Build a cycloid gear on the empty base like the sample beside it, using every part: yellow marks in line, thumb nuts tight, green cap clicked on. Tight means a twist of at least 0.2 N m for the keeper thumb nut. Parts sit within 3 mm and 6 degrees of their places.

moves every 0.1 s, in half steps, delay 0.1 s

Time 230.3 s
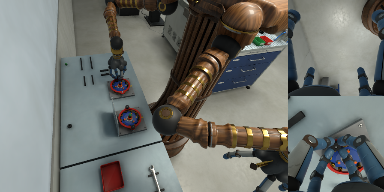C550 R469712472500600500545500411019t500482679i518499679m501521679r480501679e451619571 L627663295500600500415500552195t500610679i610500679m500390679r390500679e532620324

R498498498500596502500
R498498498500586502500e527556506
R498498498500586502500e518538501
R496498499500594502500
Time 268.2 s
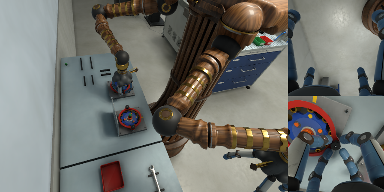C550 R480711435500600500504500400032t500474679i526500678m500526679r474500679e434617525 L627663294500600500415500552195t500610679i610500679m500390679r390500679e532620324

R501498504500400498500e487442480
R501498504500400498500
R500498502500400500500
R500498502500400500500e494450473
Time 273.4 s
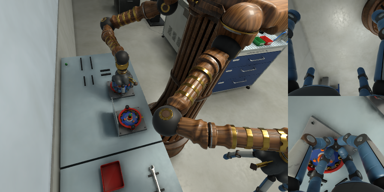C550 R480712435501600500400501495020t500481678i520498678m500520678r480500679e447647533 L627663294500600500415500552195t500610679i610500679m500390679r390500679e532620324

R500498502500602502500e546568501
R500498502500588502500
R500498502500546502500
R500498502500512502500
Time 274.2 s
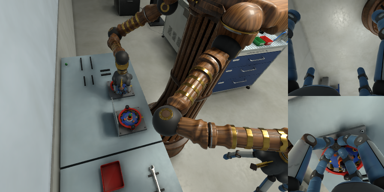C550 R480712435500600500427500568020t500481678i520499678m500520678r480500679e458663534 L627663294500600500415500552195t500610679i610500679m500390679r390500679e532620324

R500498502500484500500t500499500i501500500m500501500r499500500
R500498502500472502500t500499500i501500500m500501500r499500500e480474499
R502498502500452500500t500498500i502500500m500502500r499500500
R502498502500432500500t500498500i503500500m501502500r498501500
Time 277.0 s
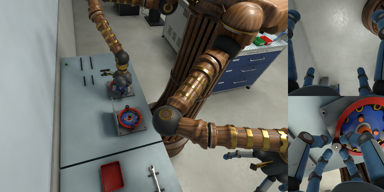C550 R480712435500600500569500572032t500474679i526499678m500526679r473500678e431586508 L627663294500600500415500552195t500610679i610500679m500390679r390500679e532620324

R501498504500402500500
R502498502500402498500
R502498502500404498500e508458471
R501498504500412500500
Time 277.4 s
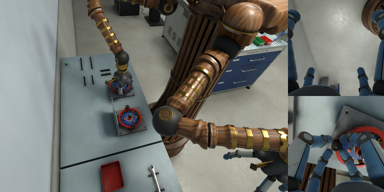C550 R480712435500600500502500600032t500474679i526499678m500526679r473500678e433577501 L627663294500600500415500552195t500610679i610500679m500390679r390500679e532620324

R500498502500448500500
hold
hold
hold
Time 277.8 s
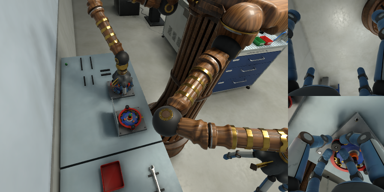C550 R480712435500600500470499595032t500474679i526499678m500526679r473500678e434572497 L627663294500600500415500552195t500610679i610500679m500390679r390500679e532620324

hold
Rt500503500i498501501m500496500r502500501
R502500502500502500500t500505500i496501501m500495500r504500501
R502500502500506500500t500505500i495500500m500494500r505500500
R501498504498514500500t500505500i494500500m500494500r506500500
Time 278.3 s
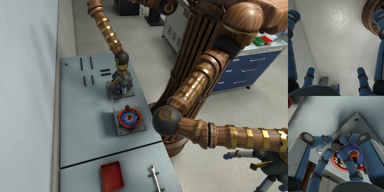C550 R480712435500600501471499596027t500477679i525500679m500523679r474500679e434572497 L627663294500600500415500552195t500610679i610500679m500390679r390500679e532620324

R501498504498526500500t500505500i494500499m500499499r506500499
R502500502500538500500t500501500i494500500r503500500
R502500502500556500500t500504497i495500497m499492496r505499497
R502500502500572500500t500509494i486500492m499482492r514499492e493526519
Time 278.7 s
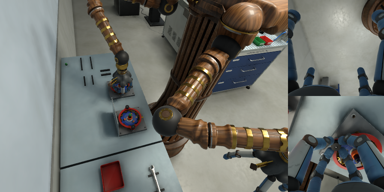C550 R480712435500600500489500599023t500480680i520500680m501522680r479501680e434574500 L627663295500600500415500552195t500610679i610500679m500390679r390500679e532620324

R502500502500584500500t500515491i478500486m499475487r522499487
R502500502500592502500t500517491i476501485m499474485r524499486
R502498502500596502500
R502498502500596500500t500516491r523500487e496542526
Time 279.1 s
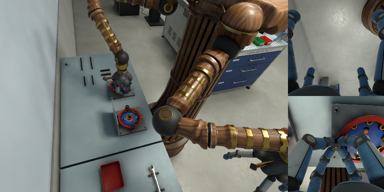C550 R480712435500600500550500587019t500481678i519500679m501520679r480500679e432582505 L627663294500600500415500552195t500610679i610500679m500390679r390500679e532620324

R500498500498596500500
R502498500498598502500
R502498500500598502500e499546524
R502498500500596500500
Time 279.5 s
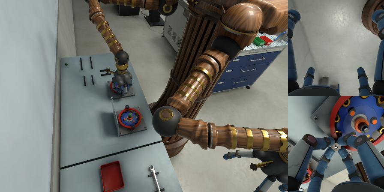C550 R480712435500600500595500530019t500481678i519500679m501520679r480501679e431592512 L627663294500600500415500552195t500610679i610500679m500390679r390500679e532621324

R502498500500598500500e500542524
R500498500500600500500
R500498500500600502500
R500498500500602502500
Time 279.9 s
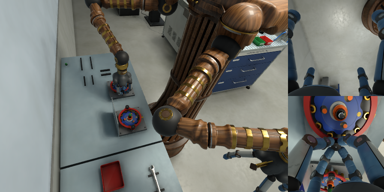C550 R480712435500600501590500457019t500481679i519500679m501520679r481501679e432601518 L627663294500600500415500552195t500610679i610500679m500390679r390500679e532621324

R500498500498602502500e508552525
R500498500498602502500
R500498500500602500500
R500498500500602500500e515556520
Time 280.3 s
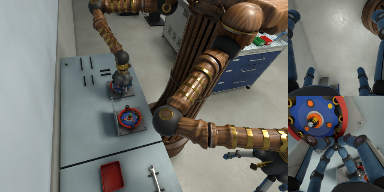C550 R480712435500600500533500406019t500481679i519499679m501519679r481500679e434614524 L627663295500600500415500552195t500610679i610500679m500390679r390500679e532620324

R500498500500600502500
R500498500500602502500
R500498500498602502500e521560519
R500498500498602502500
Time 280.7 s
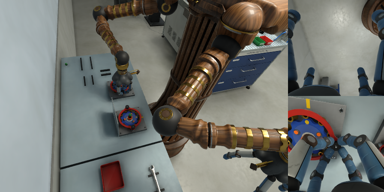C550 R480712435500600501457501410019t500481679i519499679m501519679r480500679e438627529 L627663294500600500415500552195t500610679i610500679m500390679r390500679e532620324

R500498500500592500500
R500498500500578500500i476503486m498476487r522498487e523548509
R500498500500566502500
R500498500500556502500i476505485m495476486r522496487
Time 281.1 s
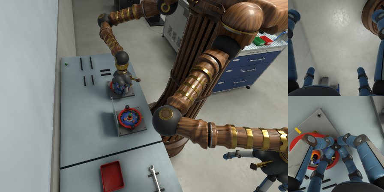C550 R480712435500600500409501458019t500481679i519498679m503519679r480502679e443640532 L627663295500600500415500552195t500610679i610500679m500390679r390500679e532620324

R500498502500538500500i477508486m493476486r522493487
R500498502500518500500i478510486m491477486r523491486
hold
Ri478511486m489477486r523490486
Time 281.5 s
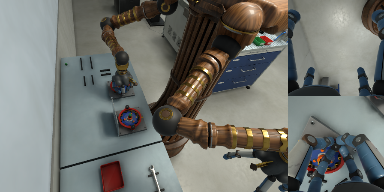C550 R480712435500600501401500485018t500481679i518495678m506518679r480505679e446645533 L627663294500600500415500552195t500610679i610500679m500390679r390500679e532620324

Rt501517491i478512486m488477487r524489486
R500498502498516500500t501521487i472512481m488471481r530489480e502504502
R500498502498540500500t501522487i471512480m488470480r531489479
R499498504500550500500t501522486m487470480
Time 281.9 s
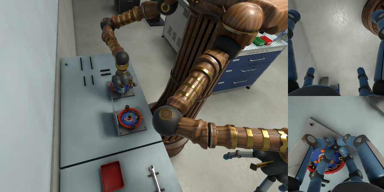C550 R480712435500600500400500494018t500481679i518500678m504518679r479501679e446646533 L627663294500600500415500552195t500610679i610500679m500390679r390500679e532620324

R501498504500546502500t501522486i472505481r532492479
R501498504500544502500e514522500
R501498504500546500500e498498498
R501498504500536500500t501522486i472503481m486470479e490484497
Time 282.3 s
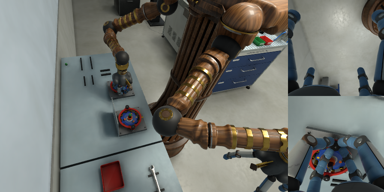C550 R480712435500600500404500529018t500481679i517502678m504518679r479500679e450652534 L627663294500600500415500552195t500610679i610500679m500390679r390500679e532620324

R502498502500518500500
hold
hold
R501498504500526500500t501522486m485470479r533492478
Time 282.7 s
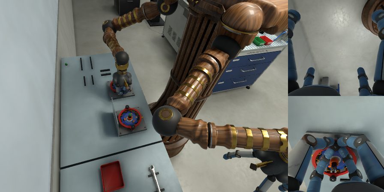C550 R480712435500600500408500539018t500481679i518500678m504518679r479501679e449650534 L627663294500600500415500552195t500610679i610500679m500390679r390500679e532620324

R501498504500548500500t501522486i472504482e520530503
R502498502498548500500t501523486i472505481
R502498502498540502500
R502498502500524502500
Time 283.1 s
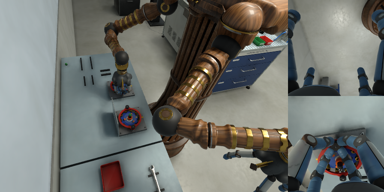C550 R480712435500600500423500563019t500480679i518499678m500519679r480501679e452655535 L627663294500600500415500552195t500610679i610500679m500390679r390500679e532620324

R502498502500510500500
Rt501523486i472508481r532489478
hold
Rt501517490i479504487m496476486r525496485
Rt500506497i492502496m497492496r509497496
R502498502500504500500t500499500i501500500m499500500r499500500
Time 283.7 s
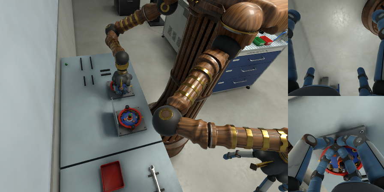C550 R480712435500600500427500568019t500480679i518498678m502519679r480503679e454657535 L627663294500600500415500552195t500610679i610500679m500390679r390500679e532620324

Rt500499500m498501500
Rt500498500i501501500m498501500r498499500
R502500502500502500500t500498499i502501499m498502499r498499499
R502498502t500495499i505501499m499506499r495498499
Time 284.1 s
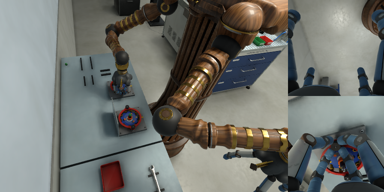C550 R480712435500600500428500569024t500478679i520498678m502522680r477504679e454657534 L627663294500600500415500552195t500610679i610500679m500390679r390500679e532620324

R502496502t500494500i509501500m499509499r493497500
R499492504i507501501r495498500
R497476506m499503500r498498500
R491460509e486480502
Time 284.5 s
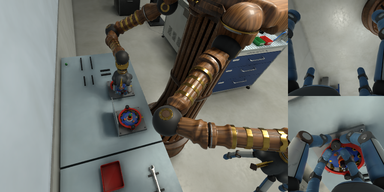C550 R480711435500600500428500570038t500472679i528499678m500530679r471501679e454657534 L627663294500600500415500552195t500610679i610500679m500390679r390500679e532620324

R460464526500498500500e485470530
R426480550500496500500e493466562
R406492565500494500500e500462581
R397496570500494500500e506460584
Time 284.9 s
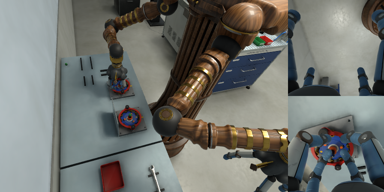C550 R469704442500600500427500568038t500472679i528499678m500529679r471500679e452652541 L627663294500600500415500552195t500610679i610500679m500390679r390500679e532620324

R393498571500492500500e509460578
R393498571500492500500i501501500e510462570
R393498569500492500500e511464562
R393498569500490502500e511464552
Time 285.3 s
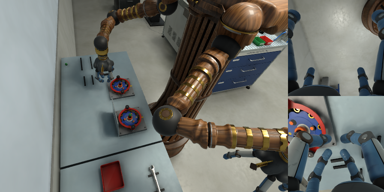C550 R445704458500600500423500564038t500472679i529500678m500529679r471500679e454643559 L627663295500600500415500552195t500610679i610500679m500390679r390500679e532620324

R393498569500490502500e508466544
R393498569500490502500e505468535
R395498570500490500500e504470529
R393498571500492502500e501470520
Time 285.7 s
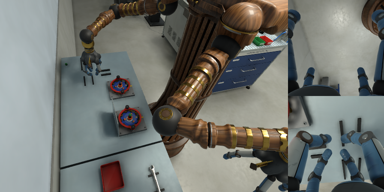C550 R421704473500600500418500557038t500472679i529500678m500529679r471500679e456636570 L627663295500600500415500552195t500610679i610500679m500390679r390500679e532620324

R393498569500492502500e498474514
R395498570502490502500e493476505
R395498570502492502500e490476501
R393498569500494502500e487476494
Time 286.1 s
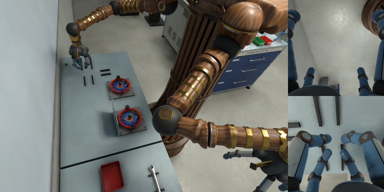C550 R397704488501600500414501551038t500472679i529500678m500529679r471500679e456630574 L627663295500600500415500552195t500610679i610500679m500390679r390500679e532620324

R395498568500494502500e482478485
R395498568499494504500e479482479
R400498564501496504500e476484472
R411502558502498502500e475486466
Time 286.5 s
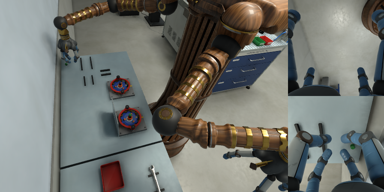C550 R374704504501600499412501547038t500472679i529500678m500529679r471500679e453625572 L627663295500600500415500552195t500610679i610500679m500390679r390500679e532620324

R431512543e481494467
R455520530
R480516513
hold
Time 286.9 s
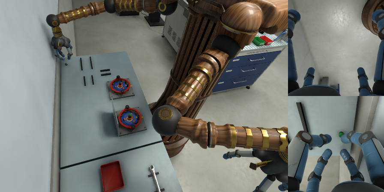C550 R360708513501600500412501547038t500472679i529500678m500529679r471500679e449623566 L627663295500600500415500552195t500610679i610500679m500390679r390500679e532620324

hold
hold
hold
hold
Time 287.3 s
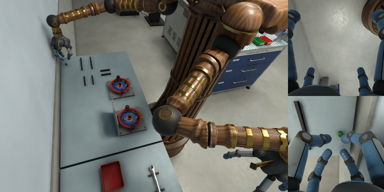C550 R360708513500600500412500547038t500472679i529500678m500529679r471500679e449623566 L627663295500600500415500552195t500610679i610500679m500390679r390500679e532620324

R502498498
R503498496
hold
hold
hold
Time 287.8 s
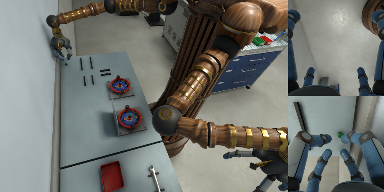C550 R360708512500600500412500547038t500472679i529500678m500529679r471500679e449623566 L627663295500600500415500552195t500610679i610500679m500390679r390500679e532620324

R502516500
R502534500500498500500
R502542498
R500540500
